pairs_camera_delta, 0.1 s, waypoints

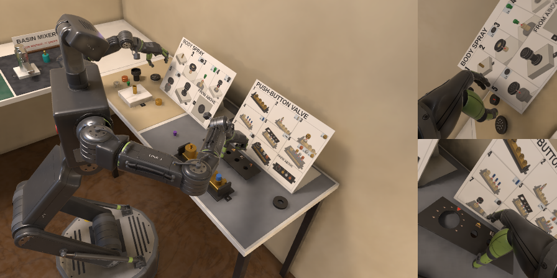R 102 50 1432, -7 75 66, 79 -37 50, 96, tips 15 -12 123, 24 106 124, 6 106 126, -10 40 66, -21 39 59. L -255 -392 1725, 14 49 86, -92 38 -7, 56, tips 15 -11 124, 24 -82 125, 6 -83 125, -10 -40 66, -22 -39 60. Base. Camera 1037, 8 -74 -66

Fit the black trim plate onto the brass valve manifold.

R: position x=-2 y=+17 z=+17 thumb thumb_x=+1 thumb_y=+1 thumb_z=+0 index index_x=+0 index_y=+0 index_z=+0 middle middle_x=+0 middle_y=-1 middle_z=+0 ring ring_x=+0 ring_y=+0 ring_z=+0 little little_x=+0 little_y=+0 little_z=-1 | L: position x=+0 y=+0 z=+0 rotation rx=+0.0 ry=+0.4 rz=+0.2 grip=+1 thumb thumb_x=+0 thumb_y=+0 thumb_z=+0 index index_x=+0 index_y=+1 index_z=+0 middle middle_x=+0 middle_y=+1 middle_z=+0 ring ring_x=+0 ring_y=+0 ring_z=+0 little little_x=+1 little_y=+0 little_z=+0 | base forward=+0 left=+0 turn_left=+0.0
